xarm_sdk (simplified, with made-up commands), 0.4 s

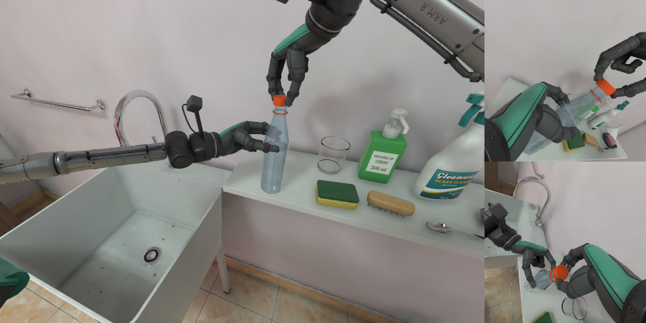R 530 106 1268, 0 1 -100, 67 74 1, 23, tips 17 30 124, 23 70 125, 7 65 124, -10 42 56, -22 42 51. L 530 119 1162, 16 -97 -16, -99 -17 -1, 47, tips 15 -11 125, 24 -72 125, 6 -73 125, -10 -43 56, -22 -42 51. Camera 103 32 1406, 76 30 -58, 36 -93 -2
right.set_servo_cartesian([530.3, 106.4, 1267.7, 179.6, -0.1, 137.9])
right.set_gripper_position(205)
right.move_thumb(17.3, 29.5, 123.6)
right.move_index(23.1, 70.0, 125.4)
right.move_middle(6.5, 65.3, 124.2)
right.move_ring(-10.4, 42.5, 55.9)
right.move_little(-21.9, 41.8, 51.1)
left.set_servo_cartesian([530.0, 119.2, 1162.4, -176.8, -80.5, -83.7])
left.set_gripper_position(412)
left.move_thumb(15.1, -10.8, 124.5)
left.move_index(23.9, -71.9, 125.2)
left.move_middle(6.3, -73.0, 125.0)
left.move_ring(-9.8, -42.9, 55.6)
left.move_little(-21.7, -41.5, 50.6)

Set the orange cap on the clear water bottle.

right.set_servo_cartesian([531.1, 106.1, 1261.8, 179.5, 0.0, 137.9])
right.set_gripper_position(74)
right.move_thumb(18.9, 50.7, 116.0)
right.move_index(21.4, 56.5, 122.1)
right.move_middle(6.4, 57.8, 121.4)
right.move_ring(-10.7, 42.6, 55.7)
right.move_little(-21.3, 41.4, 51.4)
left.set_servo_cartesian([530.9, 118.9, 1161.9, -175.8, -80.5, -84.7])
left.set_gripper_position(283)
left.move_thumb(14.3, -41.7, 118.6)
left.move_index(22.4, -58.0, 122.1)
left.move_middle(6.1, -57.5, 119.8)
left.move_ring(-10.0, -42.3, 56.0)
left.move_little(-21.2, -41.1, 51.5)
